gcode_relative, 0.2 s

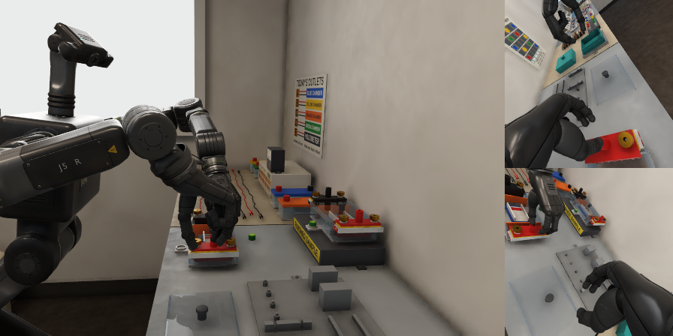R 410 -434 191, 0 0 -100, 87 50 0, 33, tips 15 22 124, 24 70 125, 7 71 125, -10 40 66, -21 39 59. L 438 -185 113, 0 0 -100, -27 96 0, 28, tips 19 -25 125, 23 -68 126, 6 -68 125, -10 -40 66, -21 -40 59. Base. Camera 405 -1056 442, 13 97 -19, 99 -13 3

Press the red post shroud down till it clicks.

T1 G91 G1 X-1.1 Y0.5 Z0.7 A0.0 B0.0 C0.0 S33.2
T2 G91 G1 X-4.6 Y14.3 Z1.4 A0.0 B0.0 C0.0 S30.2
T2 M100 (thumb) -2.6 -0.5 -0.2
